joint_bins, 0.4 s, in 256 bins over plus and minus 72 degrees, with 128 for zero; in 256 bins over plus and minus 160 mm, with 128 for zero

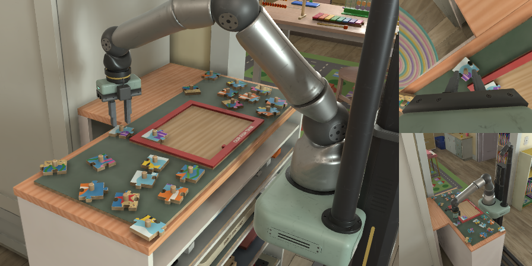R joints -48 37 -45 92 29 63 24, 562 160 52, 0 0 -100, -48 -88 0, 30. Torso joints 373. Base. Camera -223 1082 643, 44 -77 -46, -86 -51 3

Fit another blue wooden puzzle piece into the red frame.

128 129 129 128 129 127 128 69 128 128 128 128
